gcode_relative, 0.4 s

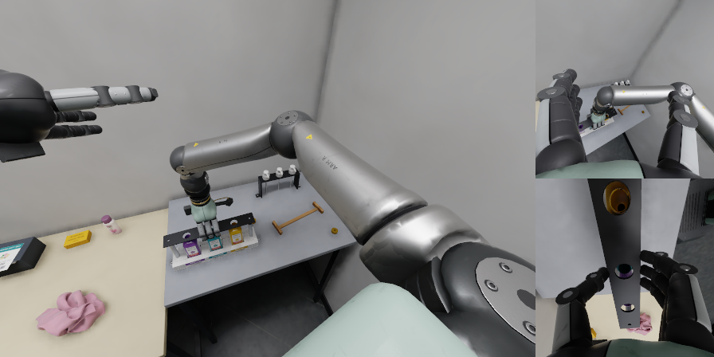R 598 -86 1001, -1 0 -100, -98 21 1, 43, tips 0 -31 145, 23 29 146, 0 29 147, -23 29 147. L 514 6 1493, 57 -75 -33, -68 -66 33, 126, tips 0 76 145, 23 -74 147, 0 -74 147, -23 -74 147. Base. Camera 128 -42 1614, 64 -39 -66, -52 -86 0

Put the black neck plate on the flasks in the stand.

T1 G91 G1 X-0.9 Y-0.8 Z-0.1 A0.0 B0.0 C0.0 S27.6
